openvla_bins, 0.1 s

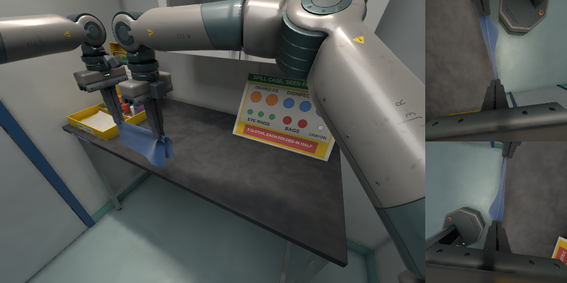R -162 -23 514, 0 81 59, 49 -51 70, 2. L -323 -76 589, 0 81 59, -50 51 -70, 2. Base. Head -2 36. Camera 479, 0 -81 -59

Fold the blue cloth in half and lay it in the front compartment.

128 128 128 128 128 128 0 128 128 128 128 128 128 0 139 146 128 128 128
